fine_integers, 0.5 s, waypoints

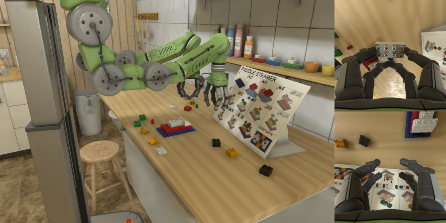R 570 -41 997, -1 0 -100, -24 97 1, 42, tips 19 -29 146, 18 29 147, -18 29 147, -18 -28 147. L 494 110 997, -1 0 -100, 97 -24 -1, 57, tips 19 36 146, 18 -37 146, -18 -6 145, -18 3 145. Base. Camera 184 -987 1360, 17 92 -36, 98 -19 -2
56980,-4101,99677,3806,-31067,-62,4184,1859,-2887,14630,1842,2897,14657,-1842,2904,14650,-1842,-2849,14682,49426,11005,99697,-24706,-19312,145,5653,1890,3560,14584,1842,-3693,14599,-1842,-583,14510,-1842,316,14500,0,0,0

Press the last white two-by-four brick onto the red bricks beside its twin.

55931,-4359,100232,3821,-31146,-53,4314,1859,-2888,14625,1842,2920,14664,-1842,2864,14708,-1842,-2877,14688,48411,10767,100208,-24740,-19330,32,4191,1874,97,13394,1842,1305,12500,-1842,3517,11318,-1842,-3747,11218,-5248,-1835,1054
